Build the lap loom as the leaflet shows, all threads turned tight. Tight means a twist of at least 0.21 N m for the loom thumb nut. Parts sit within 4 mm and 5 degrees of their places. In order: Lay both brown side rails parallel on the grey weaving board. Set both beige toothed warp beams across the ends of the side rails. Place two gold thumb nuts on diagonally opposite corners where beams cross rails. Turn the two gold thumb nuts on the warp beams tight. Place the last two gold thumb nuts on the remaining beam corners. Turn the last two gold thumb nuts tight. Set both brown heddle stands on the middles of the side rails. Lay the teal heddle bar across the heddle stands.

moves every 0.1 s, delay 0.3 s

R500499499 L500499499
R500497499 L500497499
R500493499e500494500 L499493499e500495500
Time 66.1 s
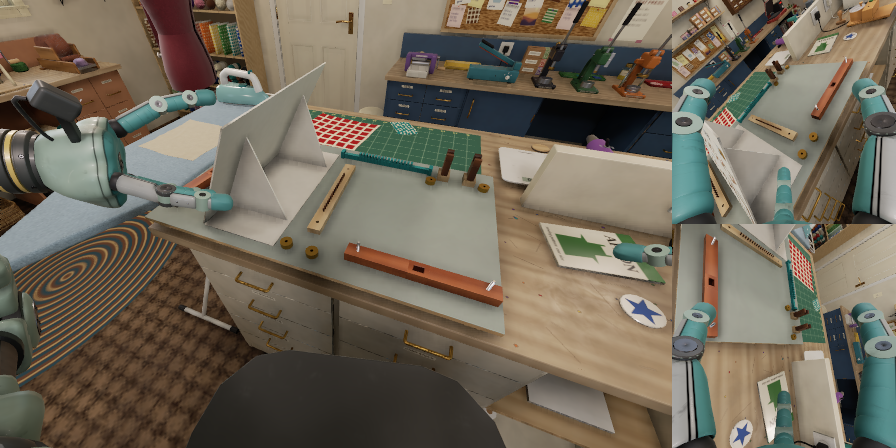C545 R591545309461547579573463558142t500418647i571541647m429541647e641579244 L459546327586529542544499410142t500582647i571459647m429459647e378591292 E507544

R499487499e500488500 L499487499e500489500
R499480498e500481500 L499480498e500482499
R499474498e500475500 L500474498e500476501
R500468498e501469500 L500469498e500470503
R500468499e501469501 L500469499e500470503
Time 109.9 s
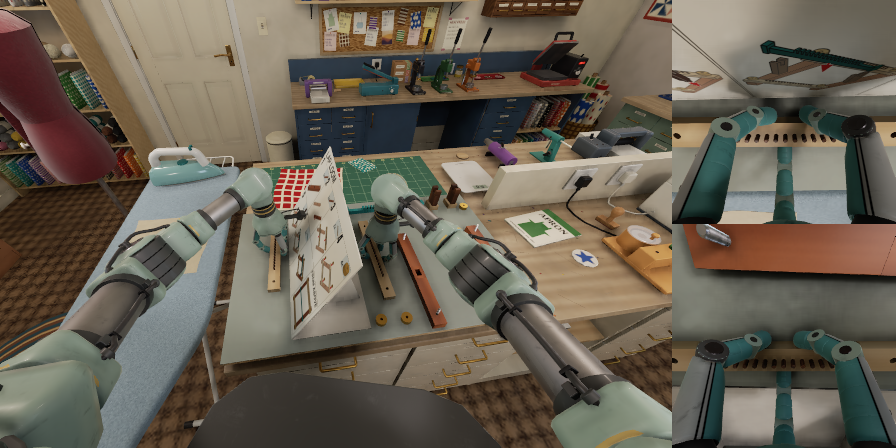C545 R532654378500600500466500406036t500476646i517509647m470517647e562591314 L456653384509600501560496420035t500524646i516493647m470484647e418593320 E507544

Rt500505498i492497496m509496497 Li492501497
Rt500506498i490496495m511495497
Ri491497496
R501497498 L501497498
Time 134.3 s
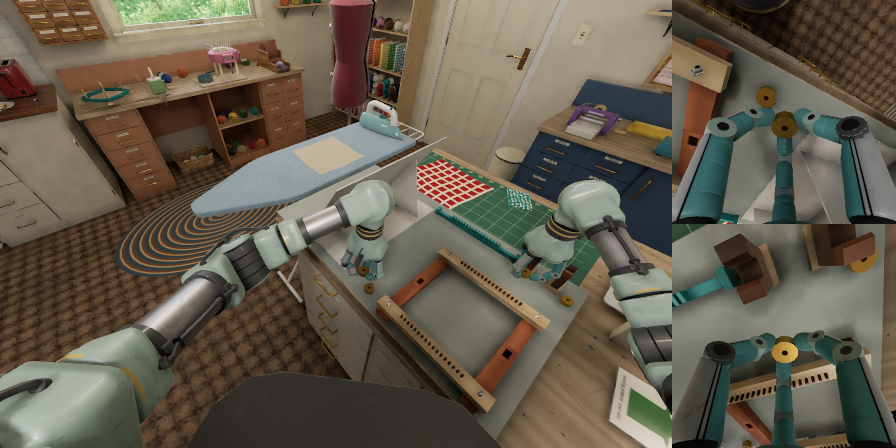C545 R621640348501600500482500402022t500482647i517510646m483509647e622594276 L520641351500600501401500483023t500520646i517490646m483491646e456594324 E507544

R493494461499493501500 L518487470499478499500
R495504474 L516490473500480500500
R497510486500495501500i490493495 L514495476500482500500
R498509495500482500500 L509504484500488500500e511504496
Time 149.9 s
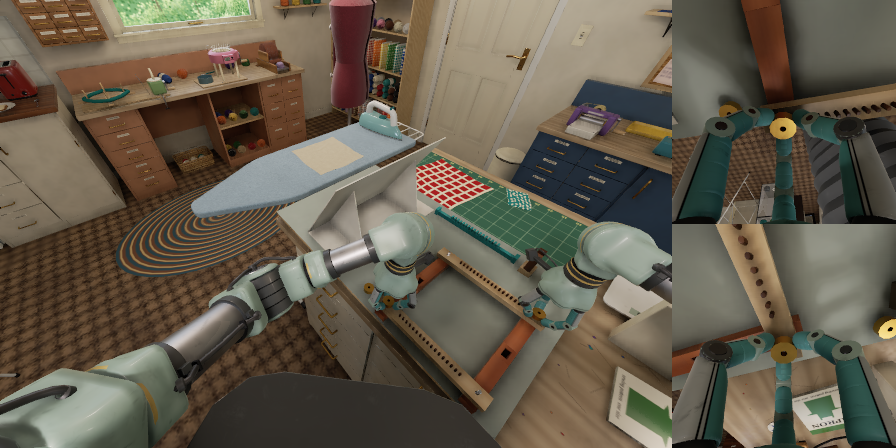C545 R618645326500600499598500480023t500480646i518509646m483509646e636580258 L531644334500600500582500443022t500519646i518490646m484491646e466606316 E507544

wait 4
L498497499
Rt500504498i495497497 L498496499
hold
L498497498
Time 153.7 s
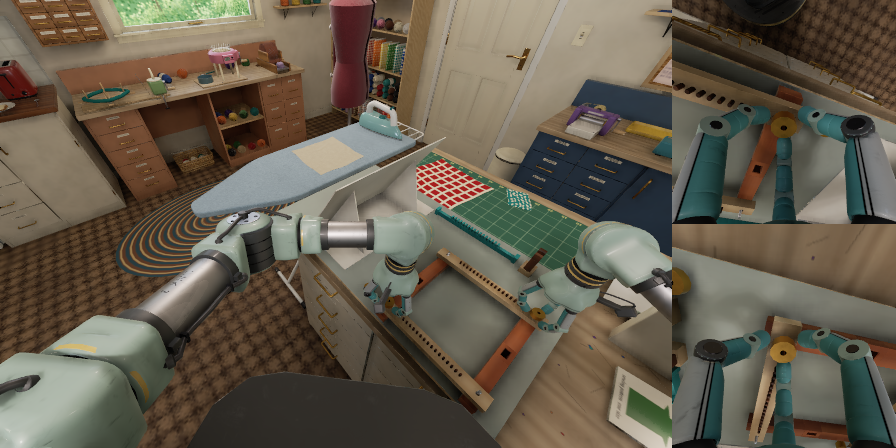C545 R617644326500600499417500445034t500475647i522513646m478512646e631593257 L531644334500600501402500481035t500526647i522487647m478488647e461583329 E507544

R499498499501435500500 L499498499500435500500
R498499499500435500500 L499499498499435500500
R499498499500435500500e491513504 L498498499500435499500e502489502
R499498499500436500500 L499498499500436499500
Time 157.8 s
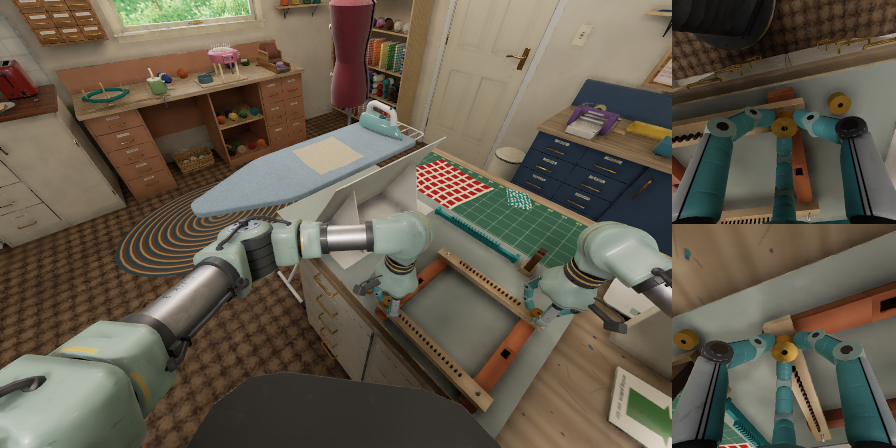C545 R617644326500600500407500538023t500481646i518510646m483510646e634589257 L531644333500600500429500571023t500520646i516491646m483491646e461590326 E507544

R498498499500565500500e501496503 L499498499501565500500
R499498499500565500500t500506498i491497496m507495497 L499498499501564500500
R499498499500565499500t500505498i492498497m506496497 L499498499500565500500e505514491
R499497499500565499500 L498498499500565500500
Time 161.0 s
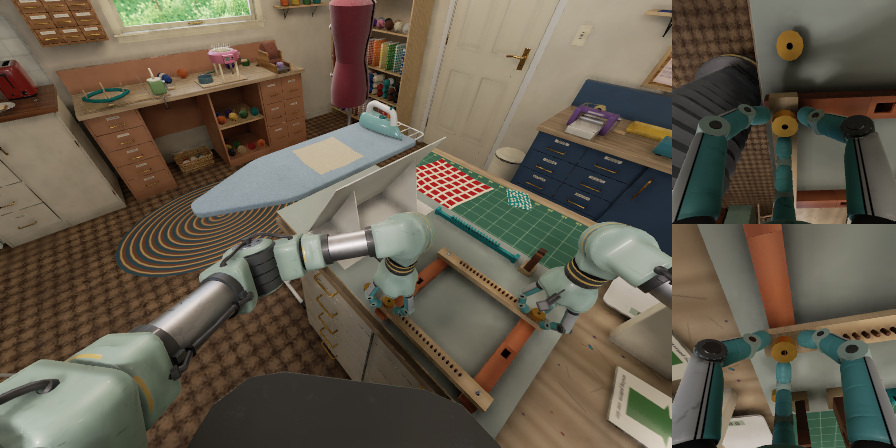C545 R617644326500600500482500598034t500475646i522513647m478512646e635585257 L531644333500600500522500598034t500525646i522488646m478488646e462594324 E507544

R499498499500435500500 L499498499500435499500e500489505
R498499499500435499500 L498499499500435499500
R498499499500435499500e494511503 L498498499500436500500
R499498499500435499500 L499498499500435500500
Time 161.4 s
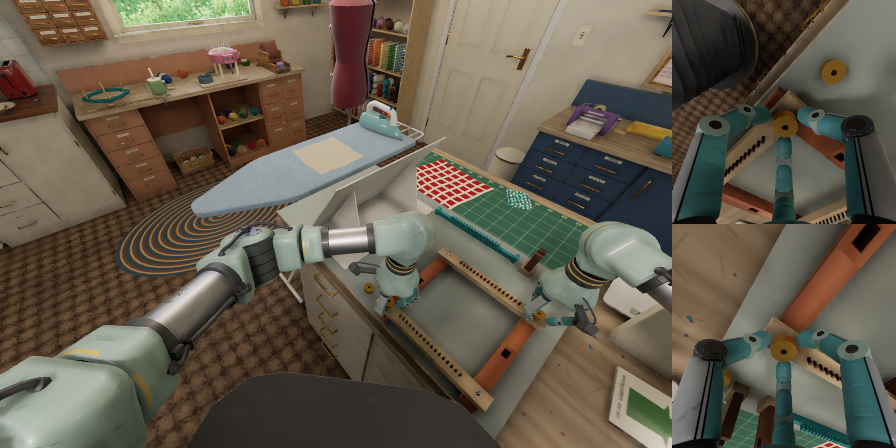C545 R617644326500600500412500548034t500475646i522513647m478512646e634588257 L531644333500600500438500578034t500525646i522487646m478488646e461589326 E507544

R499498499500435500500e493513502 L499498499500435499500e502490504
R499498499500436500500 L499499499500435499500
R498499498500435500500 L499499499500435499500
R499498499500435500500 L498498499500436499500
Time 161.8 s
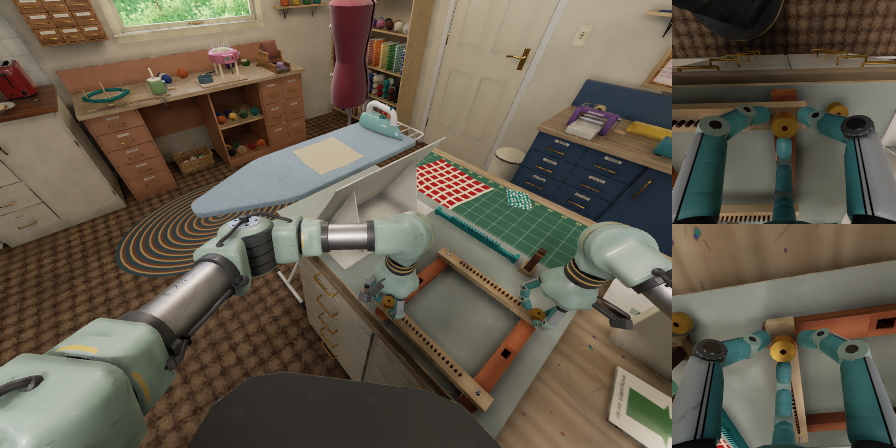C545 R618644326500600500402500480034t500475646i522513647m478512646e633591257 L531644333500600501402499520034t500525646i522487646m478488646e461585328 E507544

R498498499500435500500e492513503 L499498499500435499500e502489503
R499498499500436500500 L499498499499436499500
R499498499500436500500 L499499499499435499500
R499499499500435500500e491513504 L499498499500435500500
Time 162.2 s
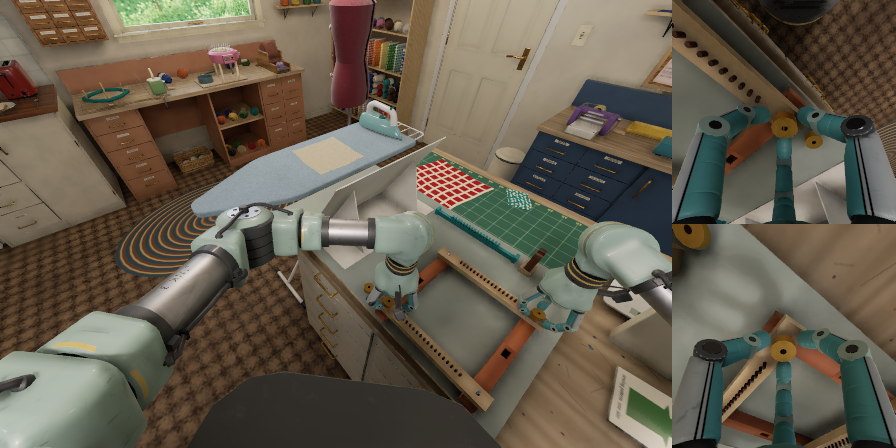C545 R617644326500600500446500416034t500475646i522513647m478512646e631594257 L531644333500600501417500444034t500525646i522487646m478488646e461580330 E507544

R499498499500435500500 L498499499500435500500
R499499499500435499500e489516504 L499498499500436500500e503489502
R499498499500439499500 L498499499500439499500
R498498499500457500500 L499498499500457499500
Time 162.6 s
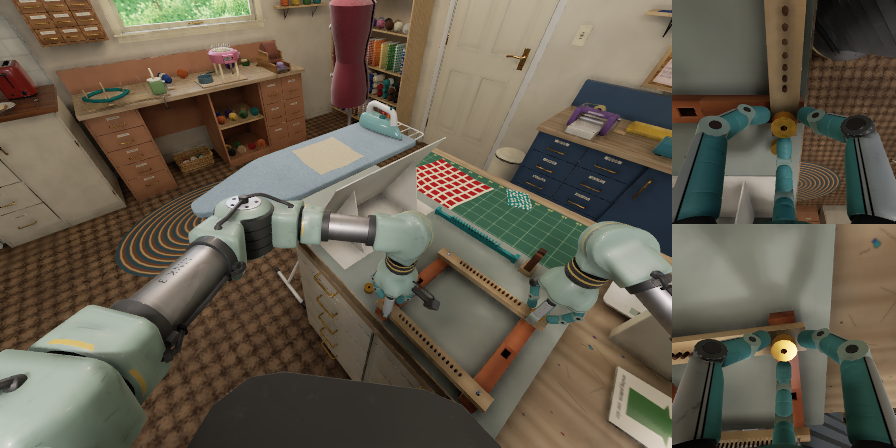C545 R617644326500600500522500402034t500475646i522513647m478512646e628599257 L531644333500600500483500402034t500525646i522487646m478488646e462575331 E507544

hold
hold
hold
L499499498500500500500
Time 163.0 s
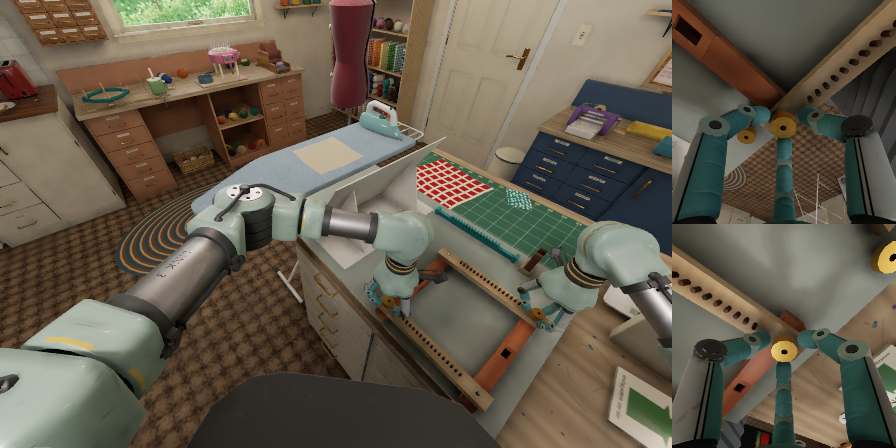C545 R617644326500600500577500436034t500475646i522513647m478512646e626602258 L531644333500600500546500411034t500525646i522487646m478488646e462572332 E507544

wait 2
R499498499500502500500t500503500i497498500m503499500 L498498499500502500500t500497500i497502500m503502500
R499498499500506500500t500504500i496497500m504498500 L498498500500506500500t500496500i496502500m504502500
R499498499500515499500 L498498500500515500500
R499498499500526499500t500504500i497498500m504498500e500498502 L498499499500526500500i499501500m501500500
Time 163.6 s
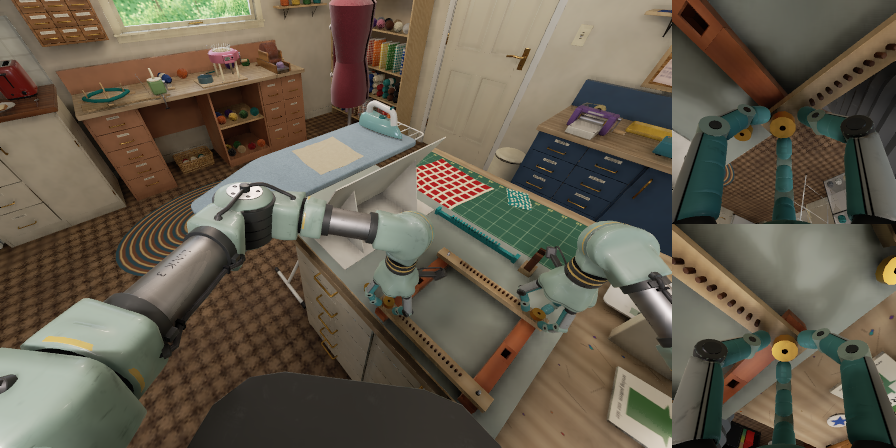C545 R617644326500600500578500437034t500475646i522513647m478512646e626602258 L531644333500600500548500412034t500525646i522487646m478488646e462572332 E507544

R499498499500541499500t500502499i496498498m503499499 L498499499500541500500t500497499i496503498m504502498
R499498499501553500500t500504498i492497496m506497497 L498499499500554500500t500494498i492505496m508505496
R499498499501561500500t500504498m505496497e506491500 L499499499500562500500t500495498i493505497m507504497e500517496
R498498498501564500500t500506498i491497497m506495497 L499499498501564500500
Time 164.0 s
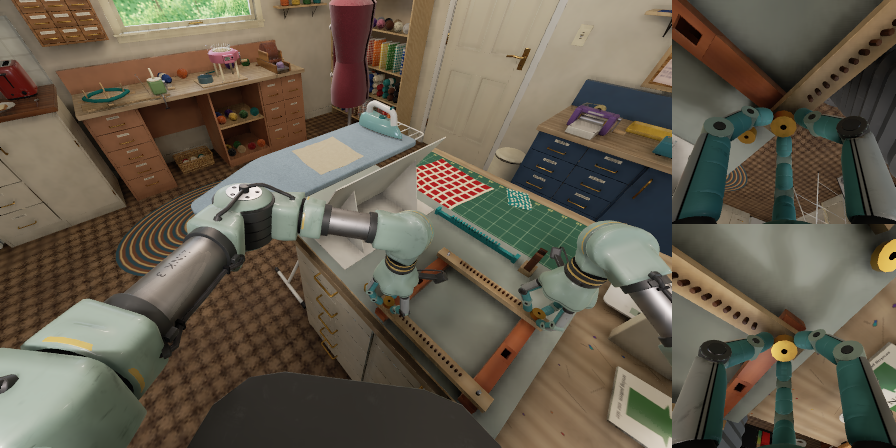C545 R617644326500600499563499422026t500479646i519510647m482511646e627600258 L531644333500600500528500404027t500521646i519489646m481489646e461574331 E507544

R497498498500565500500 L499499498501565500500
R497498499500565500500e504490502 L499498498501565500500m507502497
R498498499500565500500m506495497 L499498498500565501500m507502498
R498498499500565500500i491497496m507495497 L499498498500565500500i495505497m507502497e503516494
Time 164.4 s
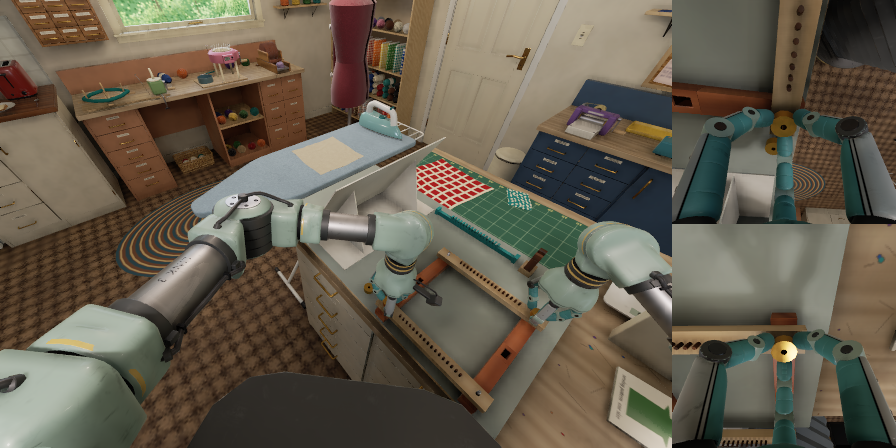C545 R617644326500600500494500400024t500480646i518509646m483510646e630596257 L531644333500600500456500410023t500519646i517489646m483491645e461579330 E507544

R499498499500565500500i490497496 L499499499500565500500m507502498
R498498499501565500500e503494502 L499499499500565500500t500496498i494506497m508503497
R499498499501565500500 L499498499501565500500t500495498i493506497m509503497
R499498499500565500500 L499498499501565500500t500494498i492507496m510504496
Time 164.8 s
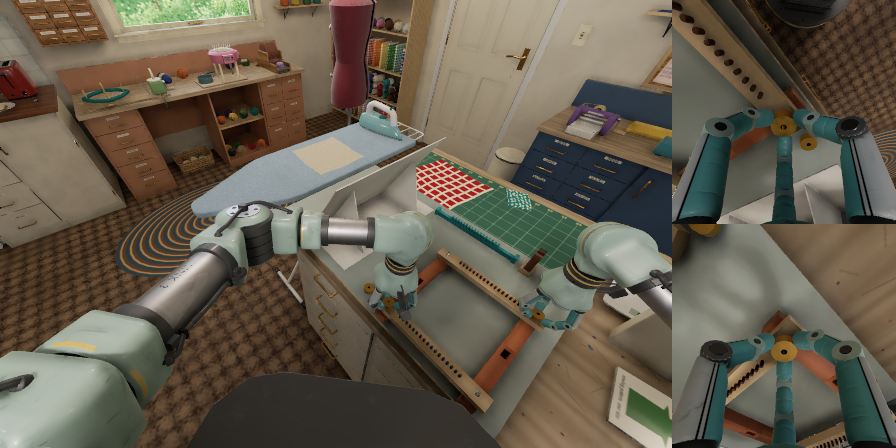C545 R617644326500600499418500442023t500480646i518509646m483510646e632592257 L531644333500600500402500479023t500519646i517489646m483491646e460584328 E507544

R499498499500565500500 L499498499500565500500t500495498i494506497m508502497e504513494
R499498499500565500500 L498498499500565501500t500496498i496505497m506501497
R499498499500565500500t500507497i490496496m508494496e501495503 L498499499501565501500i495505497m507502497
R499498499500565500500i489496495m509493495 L498499498501565500500t500495498i494506497m508503497
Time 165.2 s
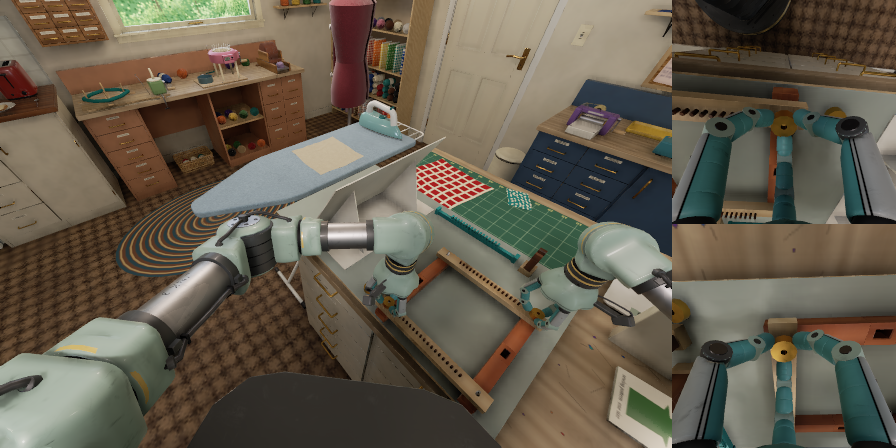C545 R617644326500600500400500508023t500480646i517509646m483510646e633589257 L531644333500600500411500547023t500519646i517490646m483491646e461588327 E507544

R499498499500565500500 L499498498500565500500t500494498i492506496m509503496e504514492
R499498499500565499500 L499498499500564500500
R499497499500565499500t500507497 L499498499500564500500t500493497
R499497499500565500500e501497503 L499498499501565500500t500495498i493505497m507502497e505513492
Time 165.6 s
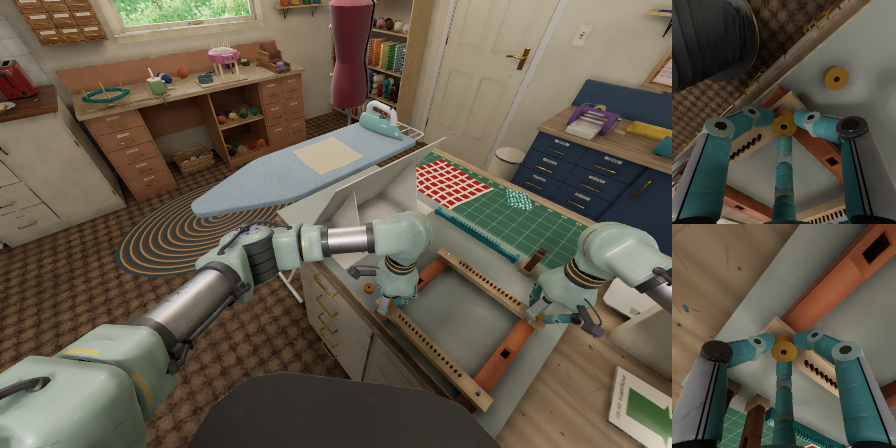C545 R617644326500600500436500577023t500480646i517509646m483510646e634586257 L531644333500600500472500596023t500520646i517490646m484491646e461592325 E507544

R499498499501565500500t500506497i491497496m508495496 L499498499501565500500t500496499i495504498m506501498
R499498499501565500500t500505498i492498497m506496497 L499498499501565500500
R499498499500565500500 L499498499500565500500m505502498e506513491
R499497499500565500500i491497497m507495497 L499499499500565500500i494505497
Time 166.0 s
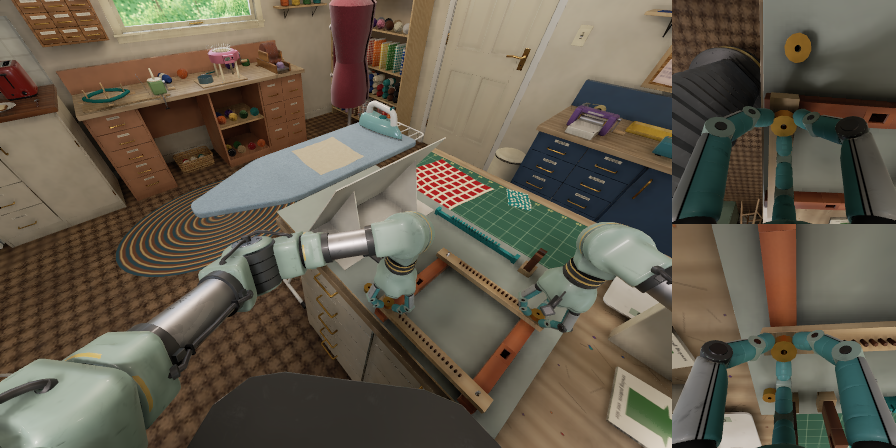C545 R617644326500600500511500599023t500480646i517509646m483510646e635584257 L531644333500600500548500587023t500520646i517490646m484491646e463597322 E507544

R499498499500565500500t500506498i491497496m508494496 L499499499500565500500
R499498498500565500500 L499498499501565500500e508512490
R499498499500565500500 L499498498501565500500t500496498i494506497m507503497
R499497499500561500500t500505498i492498497m507495497 L499498498500561500500
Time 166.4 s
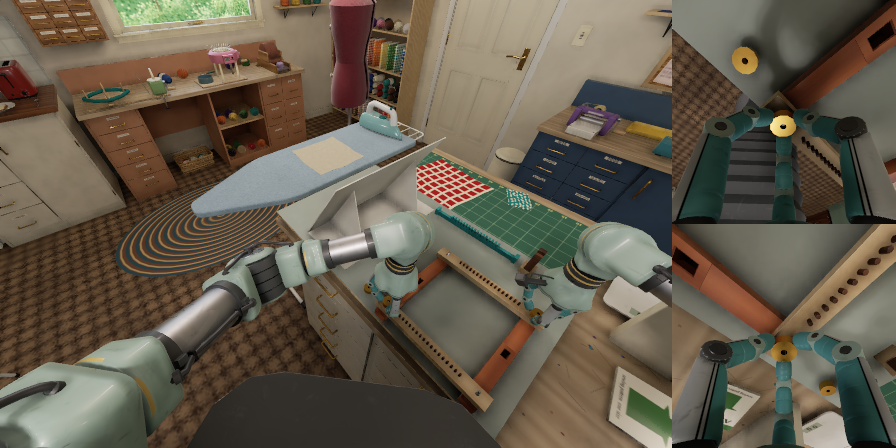C545 R617644326500600500579500562024t500480646i517509646m482510646e636582258 L531644333500600500596500526023t500519646i518490646m484490646e464601319 E507544

R498498499500543499500 L499499499500543500500
hold
L499498499
hold
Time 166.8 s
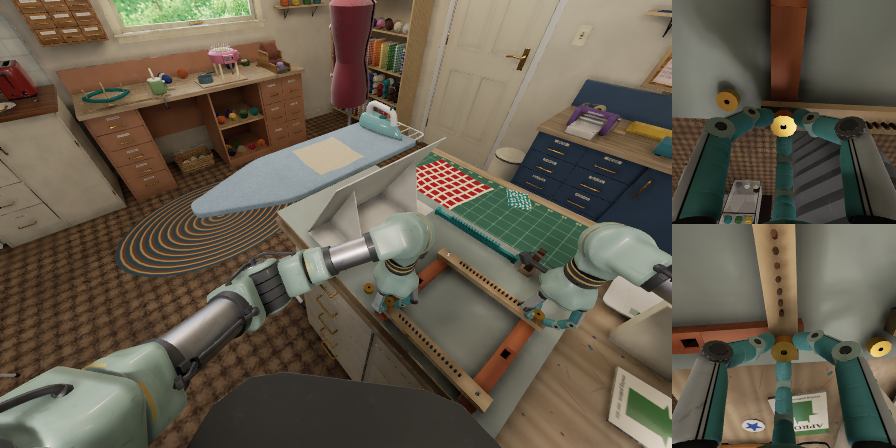C545 R617644326500600499599500489023t500480646i517509646m482510646e637580258 L531644333500600500588500452023t500519646i517490646m483491646e465605317 E507544

hold
R498498499501498500500t500503499i494498498m506496498 L499498499500498500500t500497499i496504498m505501498e504502498
R498498499500494500500t500501499i498499499m502499499 L499498499500494500500t500499499i499501499m502500499
R499498498500485500500t500499500i501500500m499500500 L499499498500485500500t500501500i501500500m499500500
R499498498500474500500t500498500i502501500m498501500 L499499498500474500500t500502500i502499500m498499500
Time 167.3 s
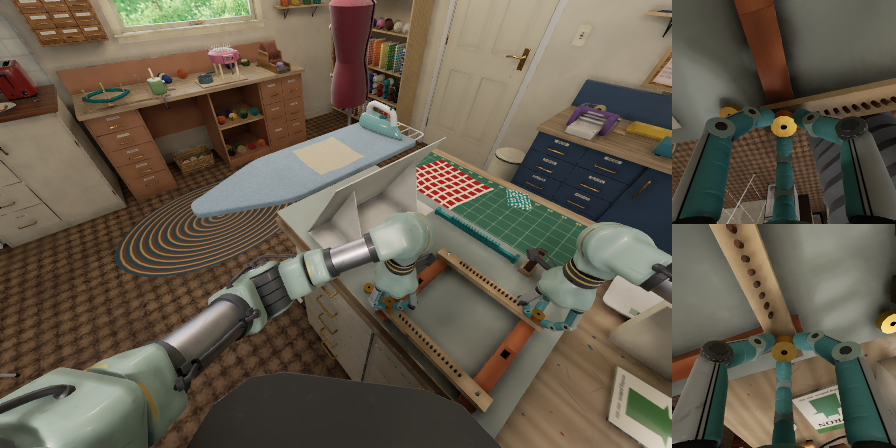C545 R617644326501600499598499479024t500481646i517510646m482510646e637580258 L531644333500600500582500443023t500520646i517490646m483491646e466605316 E507544

R499498498500459500500t500496500i503501500m497502500e498507499 L499499499500459500500t500504500i502498500m497499500
R499499498500447500500i503501500 L498499499500447500500t500503500
R498499498500439500500i503502500 L498499499500439500500i501499500e497491507
R499499498500436500500 L498498499500436500500t500501500m498499500
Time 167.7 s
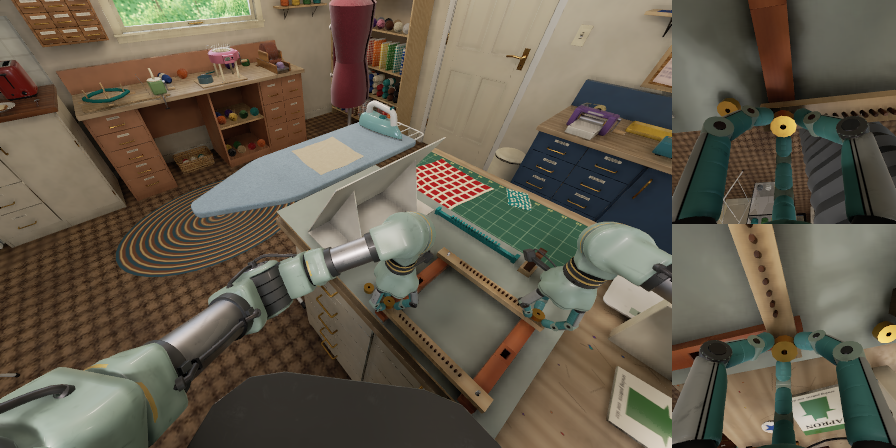C545 R617644326500600500600500500027t500479646i519511647m480511646e637580258 L532644333500600500592500462027t500521646i520489646m482489646e465604318 E507544

R499498499500435500500t500499501 L499498499500435499500i501500500
R499498499500435500500 L499498499500435499500t500501500i501499500e498489507
R499498499500436500500 L499499499500435500500t500501501m499499501
R499498499500436500500t500499500e495510502 L499499499500435500500
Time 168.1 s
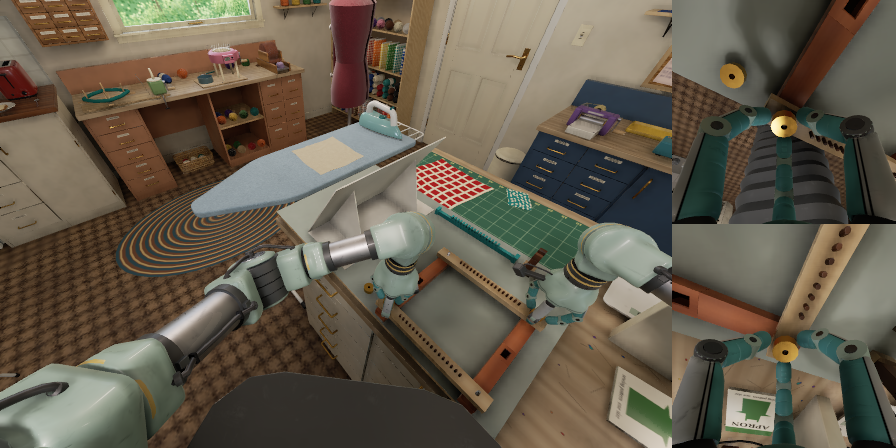C545 R617644325500600500574500568033t500476646i522512647m478512646e636582257 L531644333500600500594500534031t500524646i520488646m480488646e463599321 E507544

R499498499500435500500 L499498499500435500500i501500500
R499499499500435500500 L498498499500436500500e499490505
R499499499500435499500 L498498499500436500500
R499498499500436499500 L499499498500436499500
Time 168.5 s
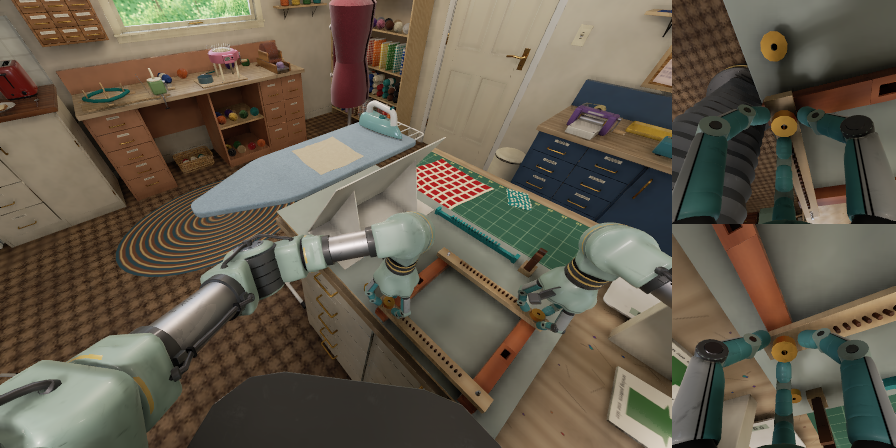C545 R617644325500600500504500600034t500475647i522513647m478512646e635585257 L532644333500600500541500591034t500525647i521487646m478487647e462595323 E507544

R499498499500435499500 L499498499500435499500
R499498499500435500500e495510503 L499498499500435499500e501490505
R498499499500435500500 L499498499500435500500
R498498499500436500500 L499499499500436500500
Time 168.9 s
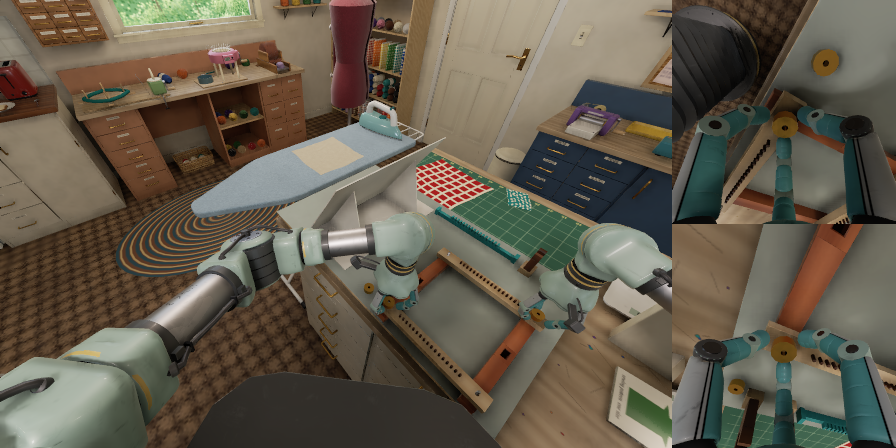C545 R617644325500600500431500572034t500474647i522513647m478512646e634587257 L531644333500600500465500593034t500525647i522487646m478487647e461591326 E507544

R499498499500436500500 L499498499500436500500
R499498499500435500500e494511503 L498499499500435499500e501490504
R499498499500435500500 L498498499500435499500
R498499499500435499500 L499499499500435499500
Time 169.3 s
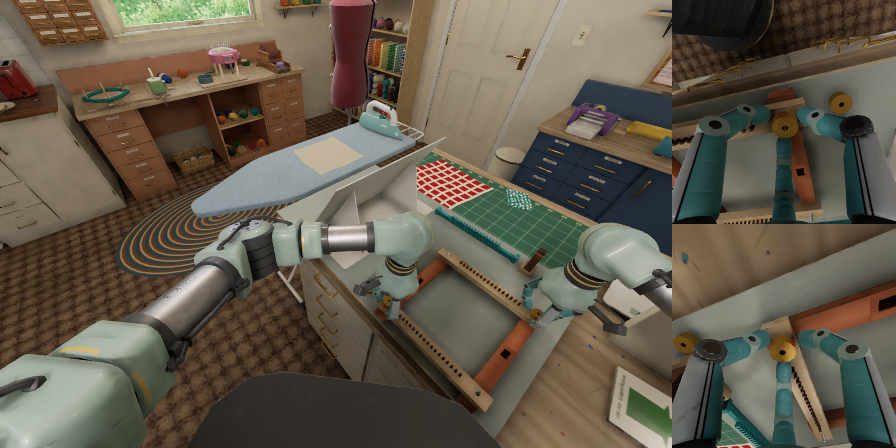C545 R617644325500600500400500501034t500474647i522513647m478512646e633590257 L532644333500600501408500540034t500525647i522487646m478487647e461586328 E507544

R499498499500436499500e493512503 L499498499500436499500
R499498499500435500500 L499499499499436499500
R499498498500435500500 L499498499499435499500e502489503
R499498499500435500500 L499498499499435500500
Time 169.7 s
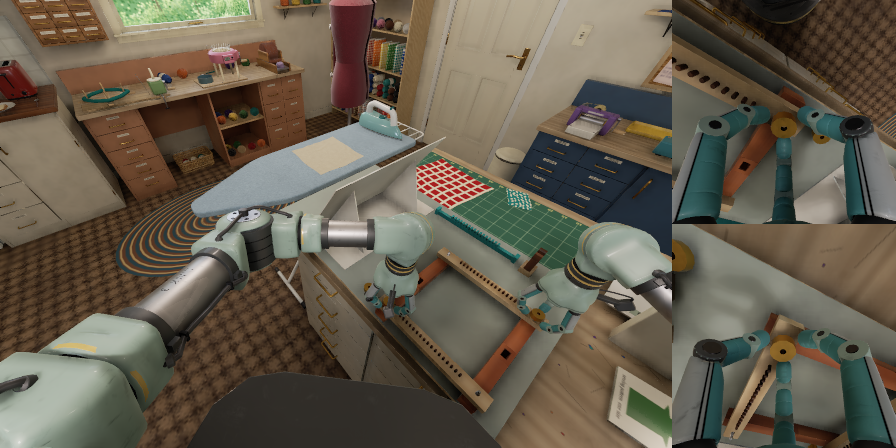C545 R617644326500600500429500429034t500474647i522513647m478512646e632593257 L531644333500600501407500462034t500525647i522487646m478487647e461582329 E507544

R499499499500436499500e491514504 L499498499500435500500e503490501
R498499499500439500500 L499499498500439500500
R498499499500458500500 L498499499500458500500
R499498499500479500500 L499498499500479499500
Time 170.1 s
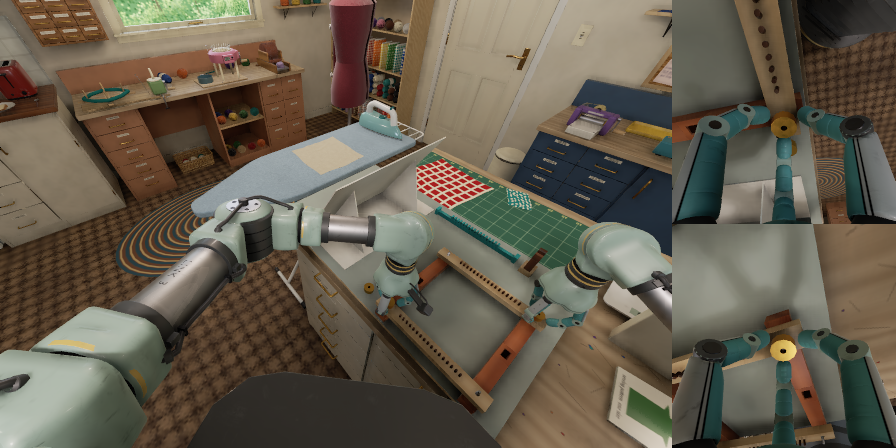C545 R617644325500600500501500400034t500474647i522513647m478512646e630597257 L532644333500600500462500407034t500525647i522487646m478487647e462577330 E507544

hold
hold
L498499499500500500500
Rt500504500i496498500m503498500 Lt500495500i497502500m504503500
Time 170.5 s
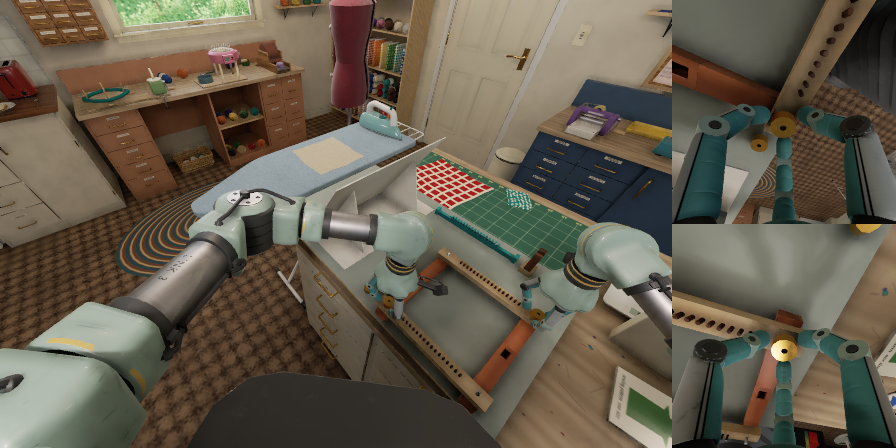C545 R617644325500600500546500411034t500474647i522513647m478512646e628599257 L532644333500600500508500400034t500525647i522487646m478487647e461575331 E507544

R499498499500502500500t500505500i496497500m504498500 L498499499500502500500i496502500m505503500
R498498499500506500500t500505500i496497500m504498500 L498499499500506500500t500495500
R498498499500515500500t500502499i498498499m502499499 L498498499500515500500t500499499i498501500m501501499
R498498499500525500500t500505498i493496497m506497497 L498498499500526500500t500496498i496502498m505503497
R499498498500540500500t500506497i491495496m508496496e501497502 L498499499501541500500t500495498i495503498m507503497
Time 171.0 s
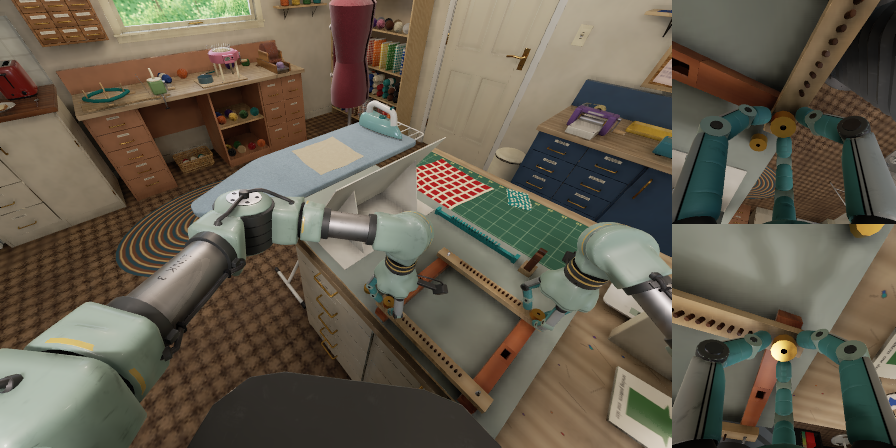C545 R617644325500600500545500411028t500478647i519511647m481511647e628599257 L531644333500600500508500400027t500521647i520489646m481489647e461575331 E507544

R499498498500552500500t500504499i494498498m504497499 L498499499501552500500i494504497m507503497
R499498498500560499500t500504499i493498498m504497499 L499499499501559500500t500495498i494505497m507503497e501516495
R498498499500562499500t500505498i492498497m505497498 L499498499500562501500t500495498
R498498499500563499500i491497497 L499498498500563501500i494505497m507503497
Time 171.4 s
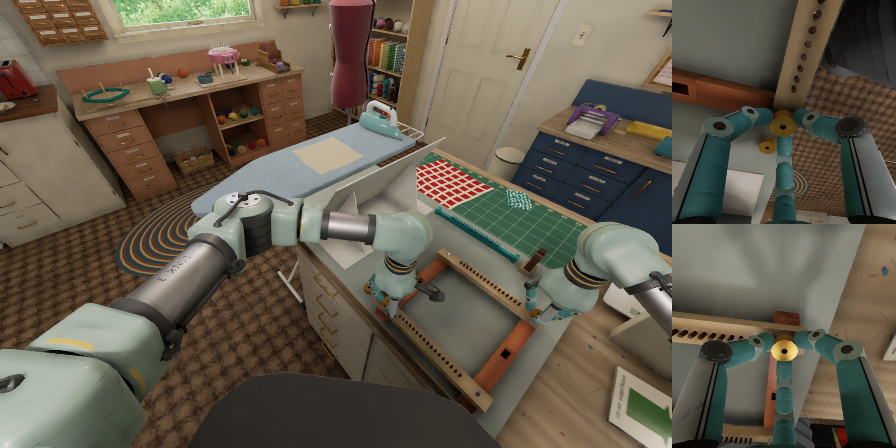C545 R617644325500600500512500401024t500480646i518509646m483510645e629597257 L531644333500600500472500404024t500519646i518489646m483491646e461578330 E507544

R498498499501563500500m506497497e503493502 L499498498500563500500t500495498
R499498499501563500500 L499499498500562500500m508504497
R498498498501562500500 L499498498500562500500e502515494
R498498498500562500500 L499498498500563500500
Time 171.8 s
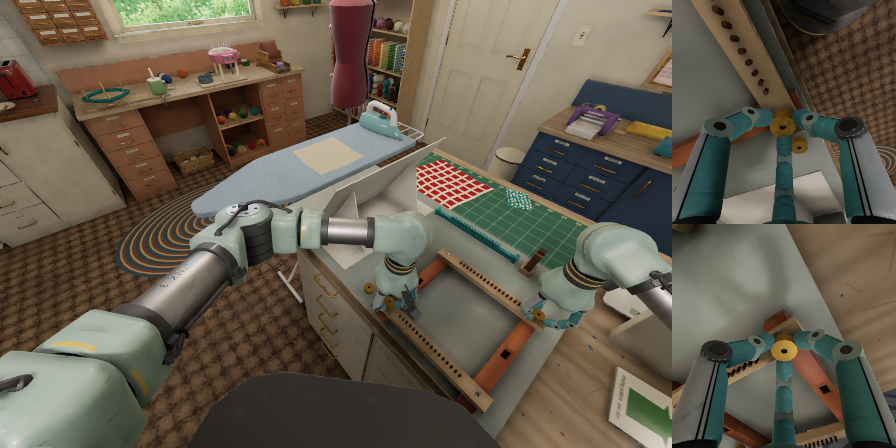C545 R617644325500600499440500420024t500480646i518509647m483509646e632593257 L531644333500600500414500449023t500519646i518489646m483491646e461582329 E507544

R498498498500562500500 L499498498500563500500t500494497i493506496m509504496
R499498499500563500500 L499498499501563500500t500493497i492507496m510504495
R499498499500563500500e501496503 L499498499501562500500m511504495e504513494
R499498499500563500500 L498498499501563500500
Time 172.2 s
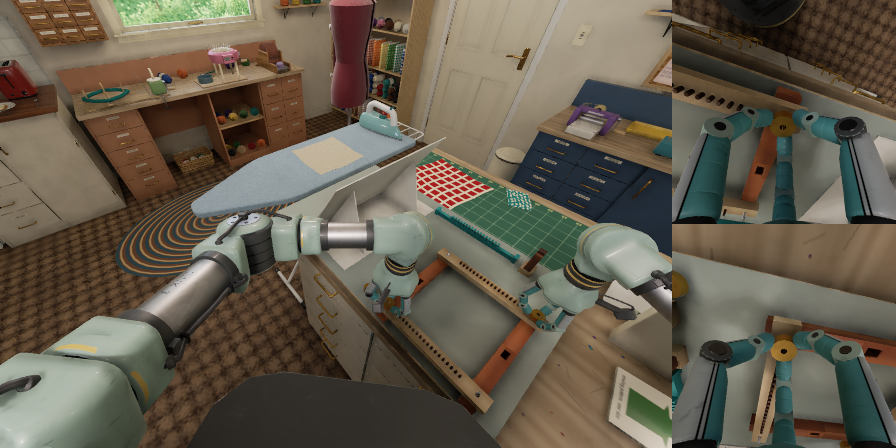C545 R617645325500600500401500484023t500480646i518509647m483509646e633590257 L531644333500600500403500523023t500519646i517489646m483491646e461587327 E507544

R498498499500563500500 L498498499500563500500
R498498499500563500500 L498498499500563501500e504512494
R498498499501562500500 L499498499500562501500
R499498499501562500500 L499498499501562500500
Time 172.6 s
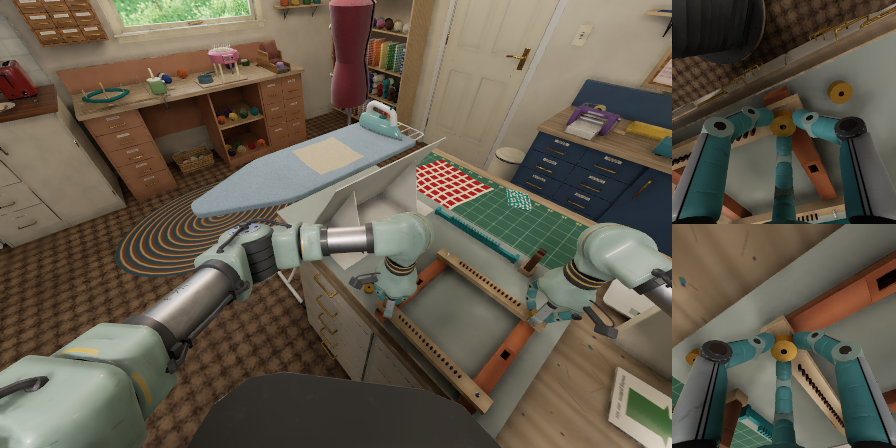C545 R617644325500600499424500565023t500480646i517509647m483510646e634587257 L531644333500600500455500589022t500519646i518489646m484491646e461591325 E507544

R499497499500562500500 L499498499500562500500e505513492
R499498499500563500500 L499498499500563500500
R499498499500563500500 L499498499500563500500
R499498499500563499500i492499496m505493497e500497503 L499498499501563500500
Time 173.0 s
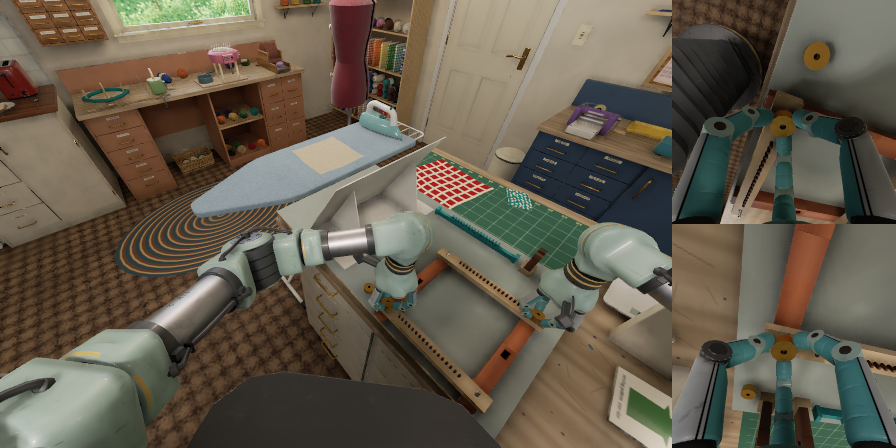C545 R617644325500600500480500598024t500480646i518509647m483510646e635584257 L531644333500600500520500598022t500519646i518489646m484491646e462595323 E507544

R499498499500559500500 L498498498501559500500
R499498499500542500500t500505498i491501497m504491497 L498498498500542500500t500492497i494510496m511501496
Rt500507498i490501497m505489497 L498498499500521500500i495513496m511497497
Rt500508497m505488496 Li496515496m511496497
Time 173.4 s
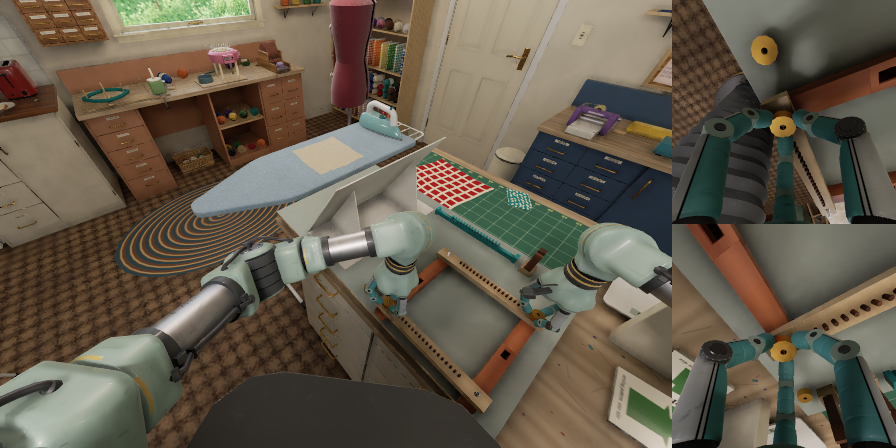C545 R617644325500600500554500584023t500480646i518507646m485512646e636582257 L531644333500600500582500557022t500519646i516486646m483494645e463599321 E507544

Rt500509497i492498497m505487496
Rt500510496i493498497 Li496516495m511495497
Rt500512495i491496496m507485494 Lt500491496i493518493m512495496
R499499498500502500500t500517491i485492491m513482489 L499499499500502500500t500488494i489520490m517498493
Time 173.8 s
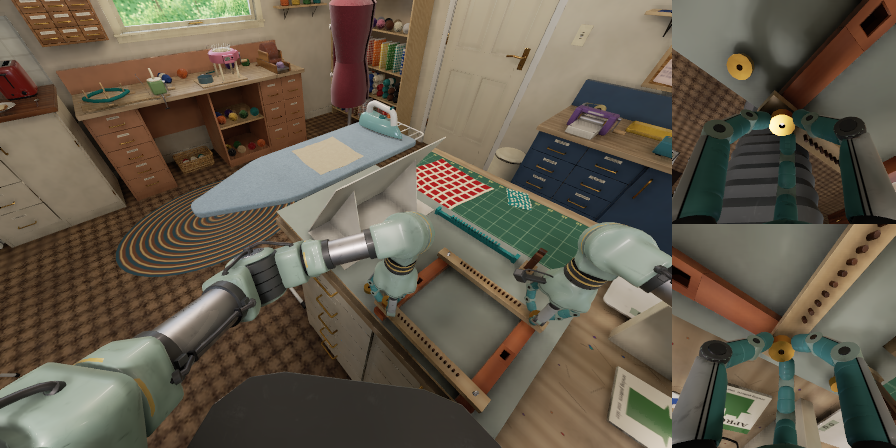C545 R617644325500600500575500567022t500479647i514509645m485512646e636582257 L531644333500600500595500533022t500518646i516485646m484495645e463600320 E507544

R499499497500504499500t500518491i484492491m514481488 L499499500500504500500t500486494i489520490m515502493
R499499497500510499500i485492491 L499500500500510500500t500485493i488520490m514506493e504506495
R498500497500517500500m513480489 L499500500500517500500t500484492i487521489m514507492
R498500498501523500500 L499500499500523500500i487522489
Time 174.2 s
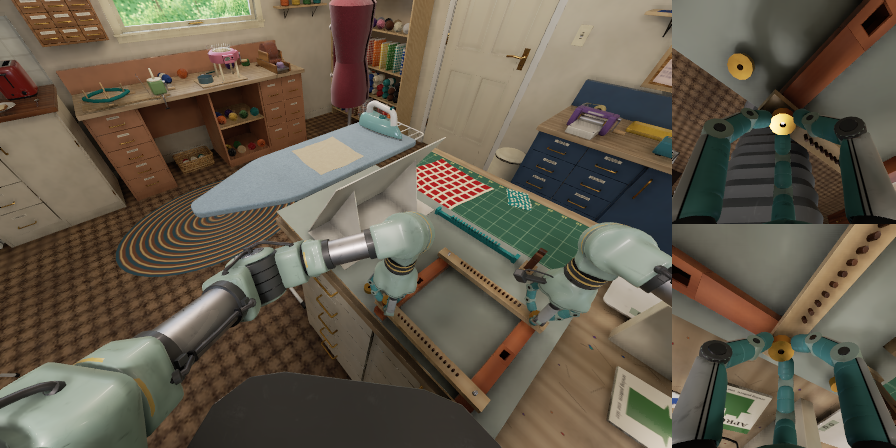C545 R617644325500600499575501566021t500479646i514508645m486511645e636582257 L531644334500600500595500532022t500519646i516487646m487490645e463600321 E507544

R498500499500525500500 L499501499500526500500i488522489
R498501499500526500500m513479488 L499501499500527500500m515505492
R498501499500527500500 L499502498500528500500
R498501499500528500500i486494493m512477488 L499501498500528500500t500483492i485519488m518505491e505509493
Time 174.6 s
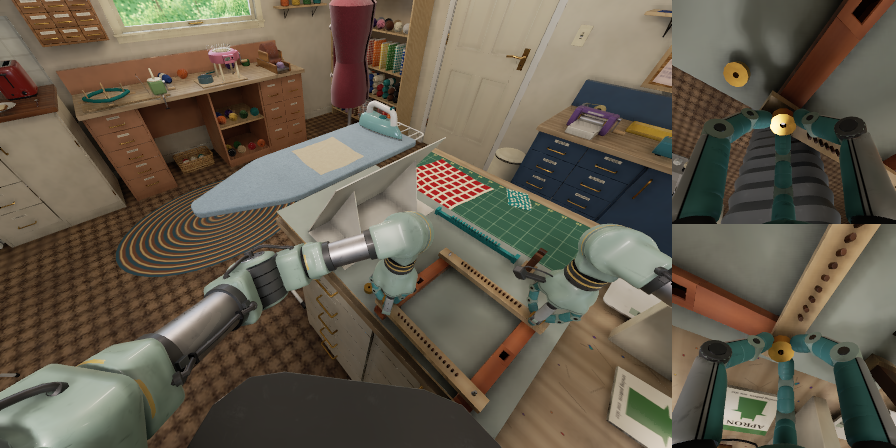C545 R617645325500600500587500549020t500479646i514508645m486511645e637581257 L531644334500600500599500513021t500519646i516487646m486491645e464602319 E507544

R498501499500529500500 L499501498500529500500
R498501499500529500500 L499501499500529500500m518502492
R497501499500528500500i486496494m510475488 L499501499500528500500i486523488
R497501500500520500500 L499501499500520500500m519499493
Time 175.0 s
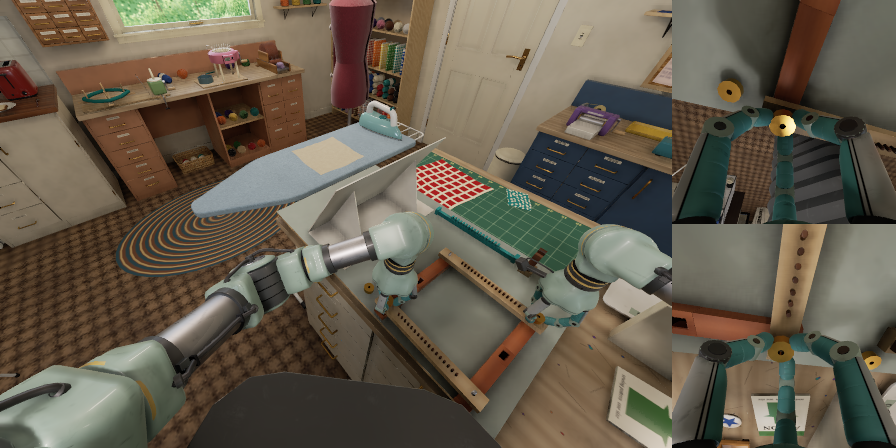C545 R617645325500600500598500519020t500479646i515506645m487512645e637580258 L531645334500600501598500480021t500518646i518488646m485494644e465604318 E507544

Ri484499493
Rt500519491 Lm520497492
hold
R497500499 Lt500487493i485518488m521496492
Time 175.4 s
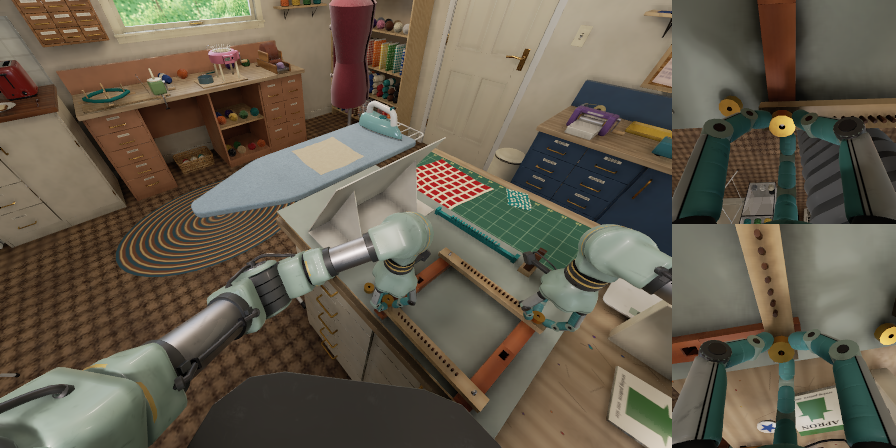C545 R617645325500600500600500490021t500479646i516504645m485510645e637580258 L531645334500600501588500453021t500517645i519491646m484496645e465605317 E507544

Rt500514494i488500496m513485491 Lt500490495i488514492m514501495
Rt500505498i496500499m504494498 Lt500497499i496505498m505499499
Rt500499500i501500500m499500500 L498500499t500501500i501500500m499500500
Rt500497500i502501500m498500500 Lt500502500i502499500m498498500
Rt500496500i502502500m497500500 Lt500503500i503499500m498498500
Rt500496500i503502500m496500500 Lt500504500i503499500m497497500
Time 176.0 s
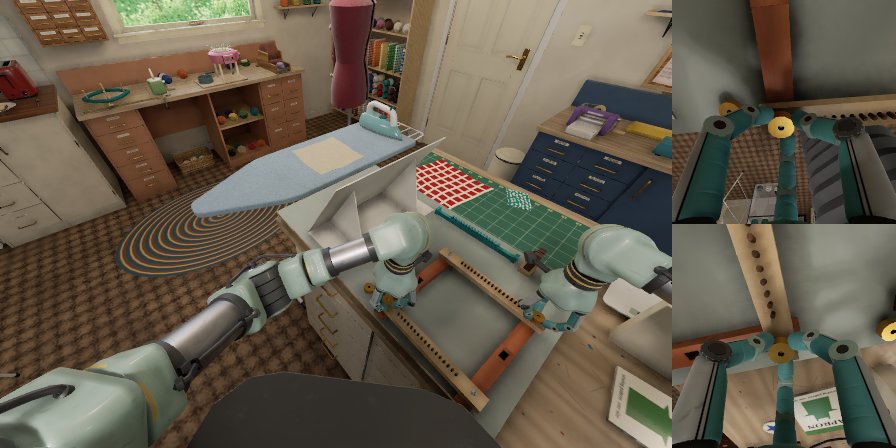C545 R617645325500600499599500489022t500479646i516505645m484512646e637580258 L531645334500600501588500452022t500517646i520490646m483496645e465605317 E507544

Rt500493500i507507501m493502500 Lt500507500i505497500m495493501
Rt500493501i507507502m492502501 Li505496500
Rt500493501i505507502 Lt500505500i504495500m497494501
Rt500498501i503504501 Lt500502501i503496501
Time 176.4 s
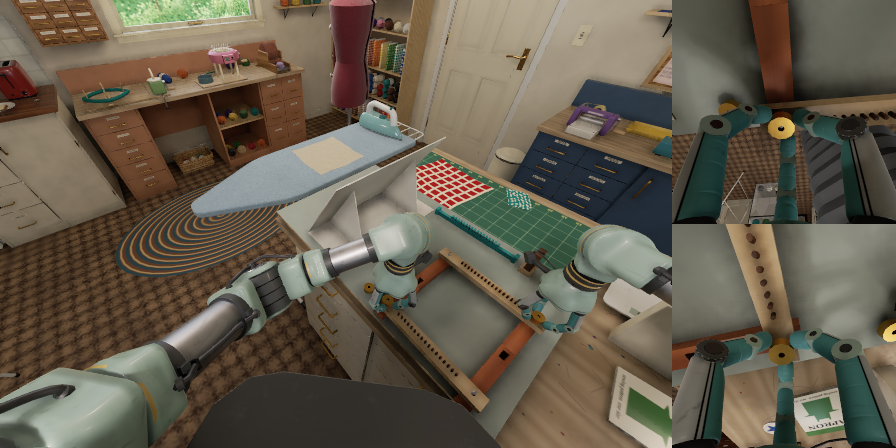C545 R617645325500600499599500489028t500476646i519506645m481513646e637580257 L531645334500600500587500451029t500521646i522489646m480494645e465605317 E507544

Rt500501500 Lt500501501i500499501m499498501
hold
R499497499 L499497499t500501500i498501500
R499490499m497501501 L499491498t500498499i497502499m504502499
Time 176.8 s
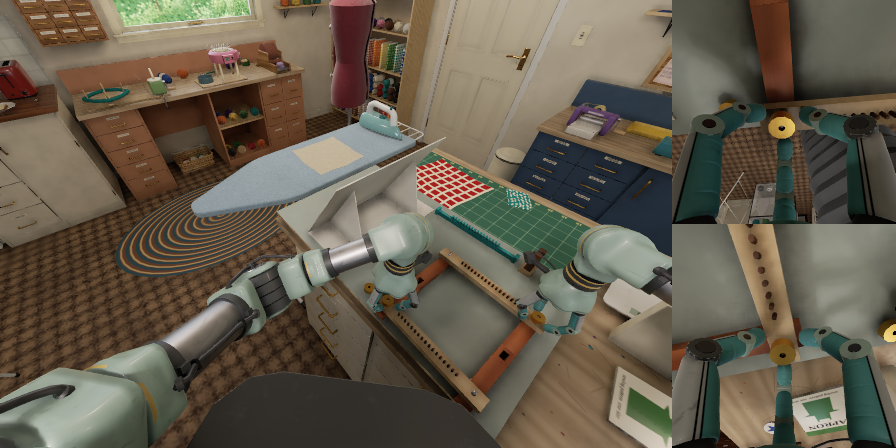C545 R617645325500600499599500489042t500470647i525514647m476514646e637580258 L531645334500600500587500451040t500527646i526485647m476487646e465605317 E507544

R500482499 L499483499t500501500i498501500m501500500
R504471501501501500500m500500501 L497477502500497500500
R510466504500503500500m501500500 L494477505500492500500m498499500
R524468511500506500500 L492484510500487500500
R537477518500509500500e497496513 L490493513499483500500e496494504
